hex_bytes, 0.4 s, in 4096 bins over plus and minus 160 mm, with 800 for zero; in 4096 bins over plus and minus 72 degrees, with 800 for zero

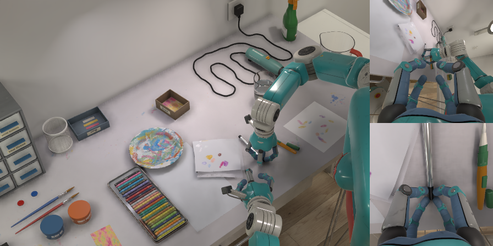R 169 1392 1151, -1 100 -1, 96 1 -28, 17, tips 0 -16 120, 13 0 119, 0 13 119, -14 0 119. L 115 1208 924, -3 38 93, -34 -87 35, 32, tips 0 23 123, 23 0 124, 0 -23 123, -22 0 123. Camera 1403, -4 72 69, 100 6 0

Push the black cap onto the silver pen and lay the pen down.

800800800800800800B068007EF80982C80080180081C8027F98007FD800800800800800800BEF800800800800800800800800800800800800
